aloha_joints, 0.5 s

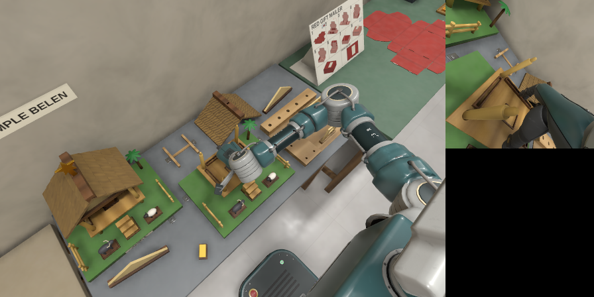R joints 75 35 -98 115 33 -92 78, 506 -83 109, 0 -31 -95, 100 1 0, 96, tips 16 -11 124, 22 102 125, 6 102 126, -10 41 66, -21 39 59. Torso joints 741. Base. Camera 213 198 897, 39 -33 -86, -67 -74 -2
[1.308, 0.615, -1.708, 2.011, 0.568, -1.605, 1.369, 1.00, 0.016, -0.011, 0.124, 0.022, 0.102, 0.125, 0.006, 0.102, 0.126, -0.010, 0.041, 0.066, -0.021, 0.039, 0.059, 0.741, 0.000, 0.000, 0.000]

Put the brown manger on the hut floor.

[1.358, 0.615, -1.691, 2.051, 0.623, -1.629, 1.356, 0.78, 0.015, 0.003, 0.125, 0.024, 0.090, 0.126, 0.006, 0.091, 0.125, -0.010, 0.041, 0.066, -0.021, 0.039, 0.059, 0.742, 0.000, 0.000, 0.000]
